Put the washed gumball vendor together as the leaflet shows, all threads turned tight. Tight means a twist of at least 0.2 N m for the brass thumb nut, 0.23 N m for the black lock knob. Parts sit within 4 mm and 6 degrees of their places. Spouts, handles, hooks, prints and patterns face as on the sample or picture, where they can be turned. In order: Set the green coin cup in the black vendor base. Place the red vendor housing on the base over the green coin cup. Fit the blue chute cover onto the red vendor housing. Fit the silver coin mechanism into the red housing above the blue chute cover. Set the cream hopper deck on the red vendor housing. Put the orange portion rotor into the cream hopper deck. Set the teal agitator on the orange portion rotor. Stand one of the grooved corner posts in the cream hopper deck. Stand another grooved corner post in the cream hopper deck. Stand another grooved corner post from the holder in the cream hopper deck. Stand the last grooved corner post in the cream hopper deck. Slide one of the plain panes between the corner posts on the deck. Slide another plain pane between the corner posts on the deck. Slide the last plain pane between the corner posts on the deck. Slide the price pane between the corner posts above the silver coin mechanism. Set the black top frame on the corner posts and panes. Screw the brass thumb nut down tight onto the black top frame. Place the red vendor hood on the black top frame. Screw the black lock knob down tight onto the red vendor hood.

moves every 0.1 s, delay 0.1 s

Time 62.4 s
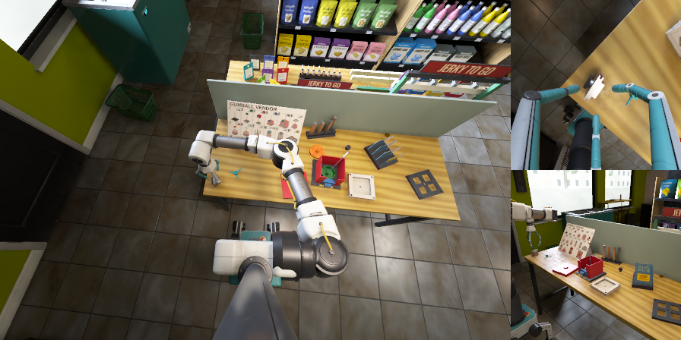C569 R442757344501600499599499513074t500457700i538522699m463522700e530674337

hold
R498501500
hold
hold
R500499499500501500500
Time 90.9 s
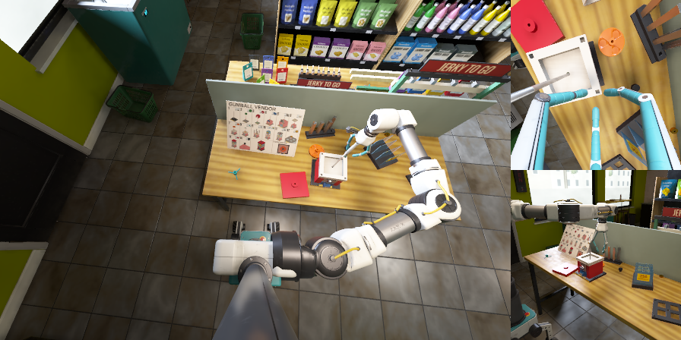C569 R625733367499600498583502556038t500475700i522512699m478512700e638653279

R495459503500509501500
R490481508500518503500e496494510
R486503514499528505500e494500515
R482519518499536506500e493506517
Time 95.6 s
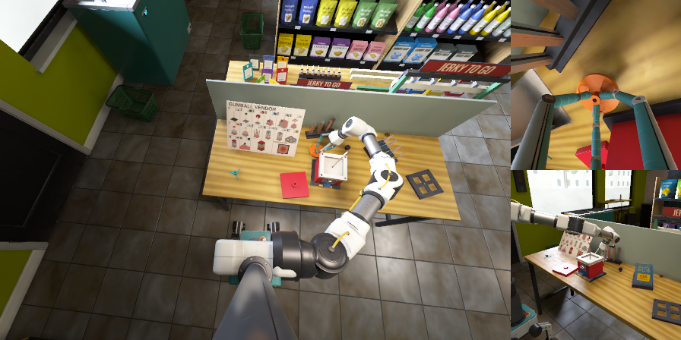C569 R600772394466594505533517407018t500484700i512507699m486509700e620675305

R500444495t500510497i489493496
R500438493500501500500t500511497i488492495m514490495
R500437491t500512496i486491494m515489494
R500437489499502500500i485490494m516489494
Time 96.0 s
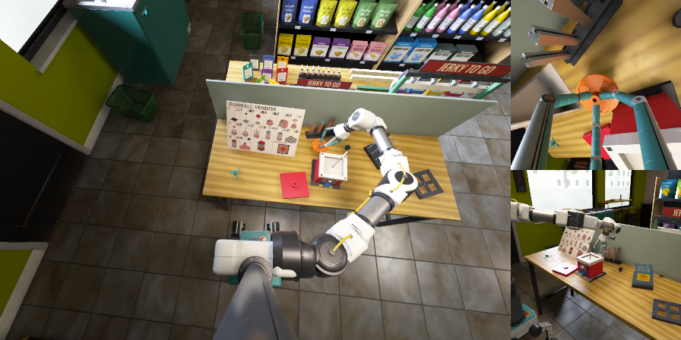C569 R600753393466594506532518407018t500484699i512507699m487509700e625667301

R501437486499502499500
R502438482499503499500e513474482
R504440477499504499500m515489493
R505442473499505500500
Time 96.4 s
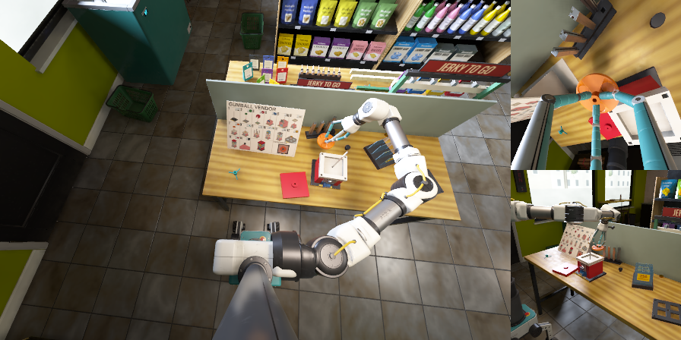C569 R601731388468594507529517406017t500484699i511507699m487509700e630657294

R505444470499506500500
R505444468499506499500
R505444467499506499500
R505444467499506499500
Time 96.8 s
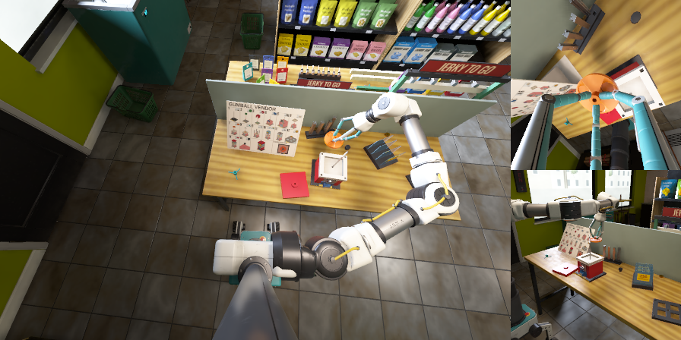C569 R603713379469595508523516404017t500484699i511507699m487508699e636650284

R506448466499506499500
R506454464500507499500
R507466461500508499500
R507481458499508499500
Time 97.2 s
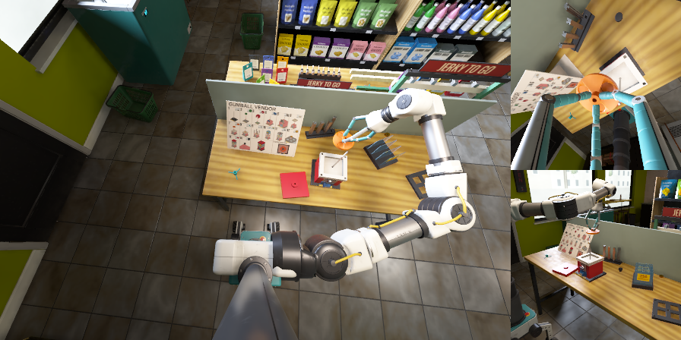C569 R606695367471595511516516402017t500484699i511507699m487508699e639647274

R506496464499507499500
R504506476
R501509488
hold
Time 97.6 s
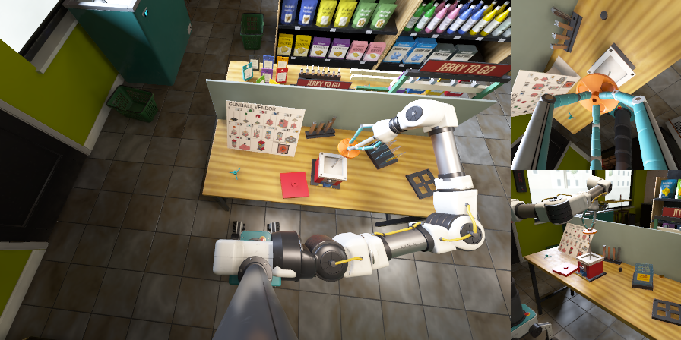C569 R608692356473595513507516401017t500484699i511507699m487508699e642648262

R498502498
Ri486490494m514488494
R499499499
hold
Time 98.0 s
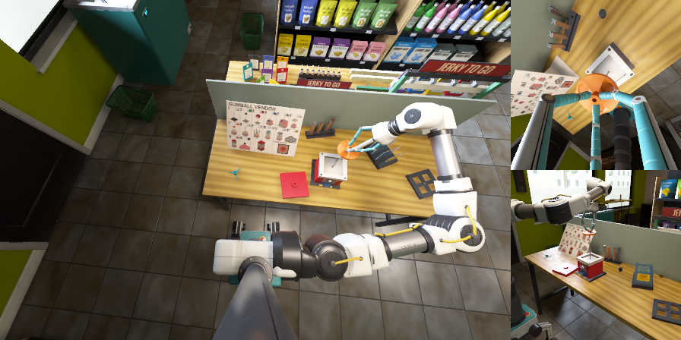C569 R608694354473595513507515401017t500484699i511507699m487508699e643649261

hold
hold
R499499499500498500500
R500500499500496500500
R500504499500496500500
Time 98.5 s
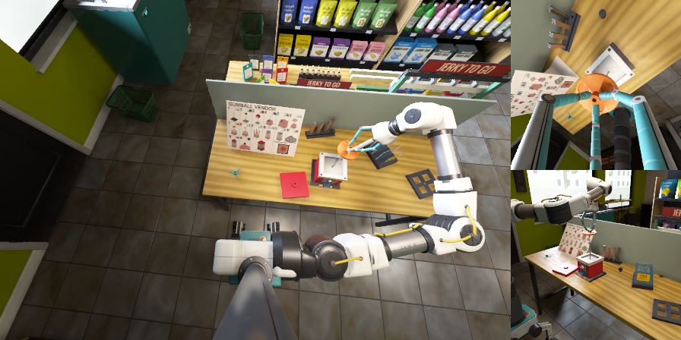C569 R609694354473595512508515401017t500484699i511507699m486508699e643649261

R499507498
R499509498
R499507499
R499505499
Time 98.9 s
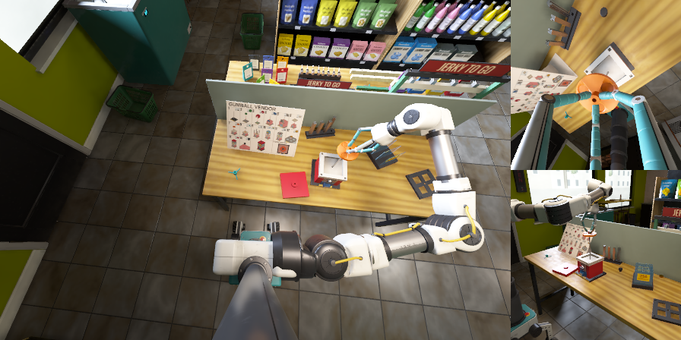C569 R609696354472595511511515402017t500484699i511507699m486508699e643649261

hold
hold
hold
R498506499
